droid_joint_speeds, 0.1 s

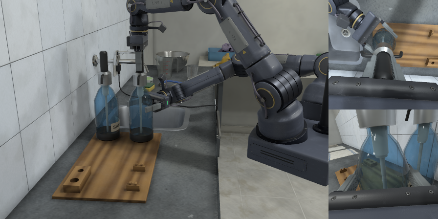R joints -12 97 35 39 49 47 58, 574 318 152, -2 100 -2, 100 2 -1, 95. L joints -9 37 -21 58 -7 84 -150, 574 305 308, 1 0 -100, -61 79 0, 29. Torso joints 582. Base. Camera -421 1163 587, 67 -67 -33, -71 -71 0

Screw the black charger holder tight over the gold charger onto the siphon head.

[0.00, 0.00, 0.00, 0.00, 0.00, 0.00, 0.00, 0.27, 0.00, 0.00, 0.00, 0.00, 0.00, 0.00, 0.00, 0.62, 0.000, 0.000, 0.000, 0.00]
